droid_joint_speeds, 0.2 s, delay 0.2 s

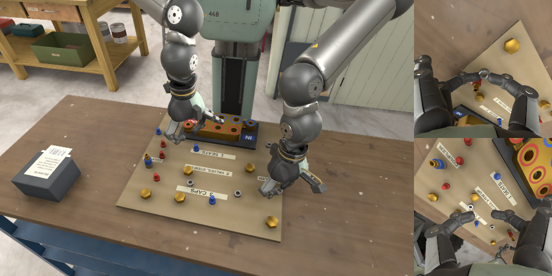R joints 112 9 -115 84 -71 26 21, 562 -30 143, -3 1 -100, -80 59 3, 27, tips 0 -23 129, 23 102 130, 0 21 131, -23 101 131. L joints 105 25 -124 74 -68 20 -87, 632 229 67, -1 1 -100, 69 -72 -1, 13, tips 0 18 129, 23 -93 137, 0 -13 130, -23 -93 137. Torso joints 745. Base. Camera 1013 140 618, -68 -18 -71, -24 97 -2

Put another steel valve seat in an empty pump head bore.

[-0.14, -0.15, -0.18, -0.66, -0.01, 0.16, 0.13, 0.78, 0.000, 0.000, 0.000, 0.000, 0.000, 0.000, 0.000, 0.000, 0.000, 0.000, 0.000, 0.000, 0.29, 0.11, 0.10, 0.86, -0.03, -0.01, 1.30, 0.93, 0.000, 0.000, 0.000, 0.000, 0.000, 0.000, 0.000, 0.000, 0.000, 0.000, 0.000, 0.000, -0.002, 0.000, 0.000, 0.00]
